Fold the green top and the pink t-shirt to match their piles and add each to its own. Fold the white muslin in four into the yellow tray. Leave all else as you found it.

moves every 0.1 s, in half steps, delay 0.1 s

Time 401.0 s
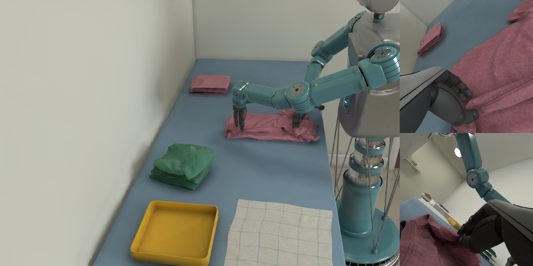C531 R595731634466564431471423443000t516536624i521549625m504547626e646687738 L535735648503599485517484403027t515474624i521432625m504432625e583672581

L499466494512492502500
L499458494516490503500
L496456489517486504500
L493458484519484505500e499500438
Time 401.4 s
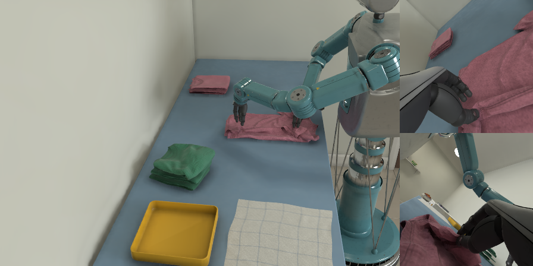C531 R595731634466564431471423443000t516536624i521549625m504547626e646687738 L534727646501600496526496404027t515474624i521432625m504432625e582672571

L490462477519484505500
L490466471519486505500
L490474474516488505500
L491480480512490504500
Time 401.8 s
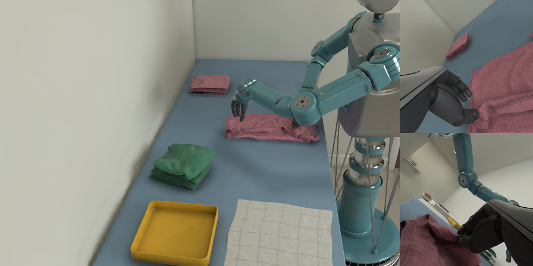C531 R595731634466564431471423443000t516536624i521549625m504547626e646687738 L532720641497600508535509407027t515474624i521432625m504432625e583673559

L494490488
hold
hold
hold
hold
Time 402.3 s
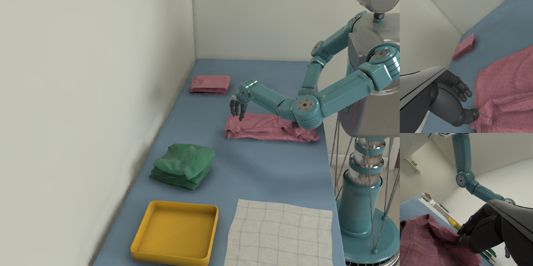C531 R595731634466564431471423443000t516536624i521549625m504547626e646687738 L531719640496599509536510407027t515474624i521432625m504432625e584673557

L501504493504498501500
L503510487510496503500
L504518480515492507500
L503522477518490509500
L505528478522490510500
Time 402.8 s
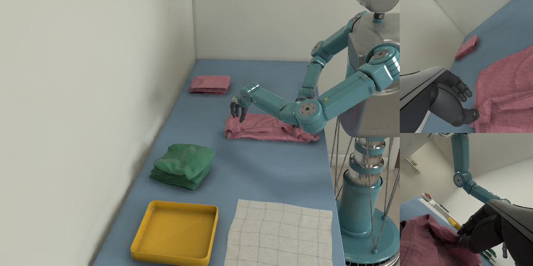C531 R595731634466564431471423443000t516536624i521549625m504547626e646687738 L531722637491598519540521411027t515474624i521432625m504432625e588678550

L504532483524490512500
L503534487522490510500
L501534493518492509500
L498534499513494506500
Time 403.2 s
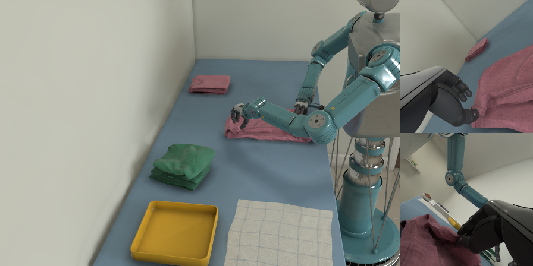C531 R595731634466564431471423443000t516536624i521549625m504547626e646687738 L532728635483593532544536417027t515474624i521432625m504432625e595685544

L497534503509496505500
L499528504505498504500
L499522504503498503500
L500512503
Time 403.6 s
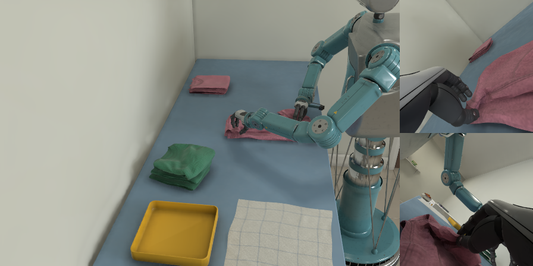C531 R595731634466564431471423443000t516536624i521549625m504547626e646687738 L531735636479591537545542421027t515474624i521432625m504432625e597688546

hold
hold
hold
L499500502t500497500i500503500m500503500
L496502505t500496500i500505500m500504500
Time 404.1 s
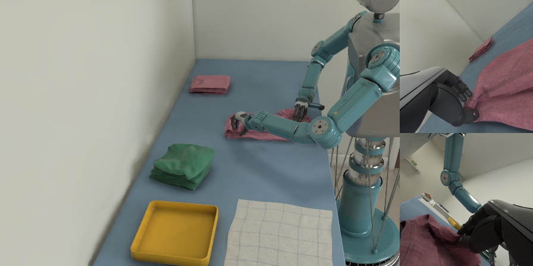C531 R595731634466564431471423443000t516536624i521549625m504547626e646687738 L531735636479591537545542421027t515474624i521432625m504432625e598688546

L498502506t500496500i500505500m500504500
L498502506t500496500i500505500m500504500
L496504505t500496500i500505500m500504500
L496504505i500505500m500504500
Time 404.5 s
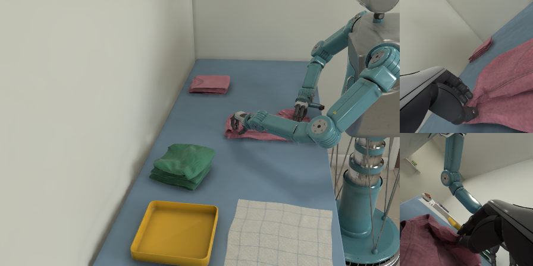C531 R595731634466564431471423443000t516536624i521549625m504547626e646687738 L531736637479591537545542421015t515469624i521439626m504438625e597688548

L496502505t500496500i500506500m500505500
L496502505t500496500i500506500m500505500
Lt500496500i500506500m500505500
Lt500496500i500506499m500505500
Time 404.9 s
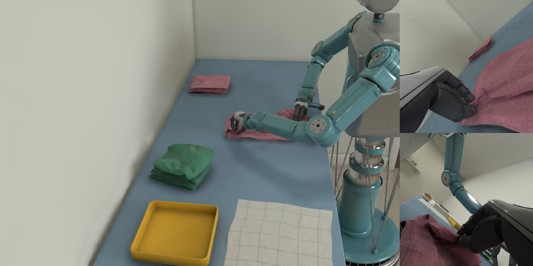C531 R595731634466564431471423443000t516536624i521549625m504547626e646687738 L530736638479591537545542421005t516464624i521446626m504444625e597688549

Lt500496500i500506499m500505500
Lt499496500i500506499m500505500
Lt499495500m500505500
Lt500493500m500505500
